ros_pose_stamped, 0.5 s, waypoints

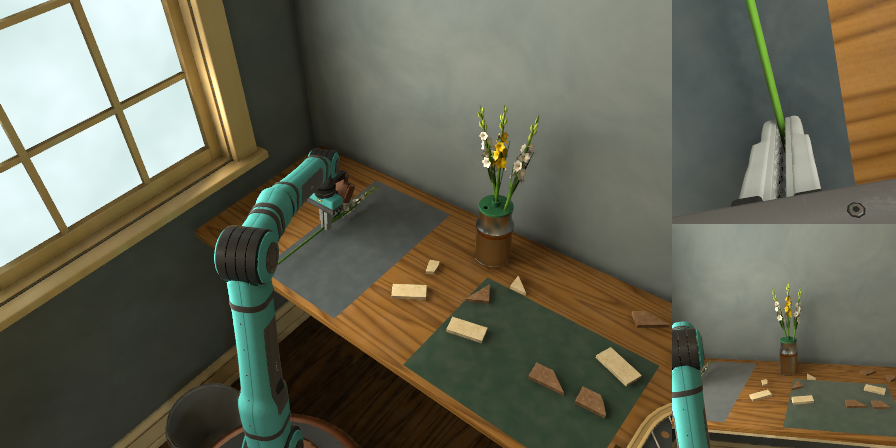R 695 151 33, -11 3 -99, 28 96 0, 5. Camera -494 -658 1281, 63 41 -66, 46 -88 -11
pose: {position: {x: 0.6949, y: 0.1506, z: 0.0328}, orientation: {x: -0.139, y: -0.988, z: -0.008, w: 0.059}}
gripper: {position: 0.0048}

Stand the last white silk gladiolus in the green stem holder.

pose: {position: {x: 0.7165, y: 0.0215, z: 0.1931}, orientation: {x: -0.211, y: -0.968, z: 0.061, w: -0.119}}
gripper: {position: 0.0054}
